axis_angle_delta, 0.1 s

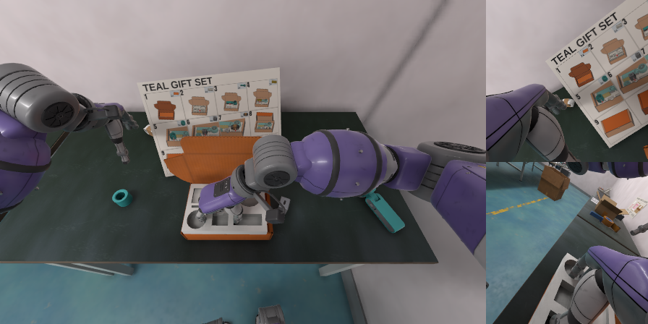R 325 7 111, -6 2 -100, 19 98 1, 38, tips 16 11 124, 15 84 125, 6 44 63, -10 43 55. L 534 203 207, 0 0 -100, -100 0 0, 96, tips 15 12 123, 21 -106 124, 4 -106 125, -13 -107 122. Base. Head -11 53. Camera 158 -15 556, 58 -12 -80, -20 -98 0

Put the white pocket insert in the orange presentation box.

right position: 1.1 -0.3 -1.3; rotation: -0.20 -0.92 0.33 1.8; gripper: 2.4; thumb: 0.1 2.3 -0.4; index: 0.3 -2.3 -0.3; middle: 0.0 0.0 0.0; ring: 0.0 0.0 0.0
left position: 0.0 0.0 0.0
base: 0.0 0.0 0.0
head: 0.0 -0.1
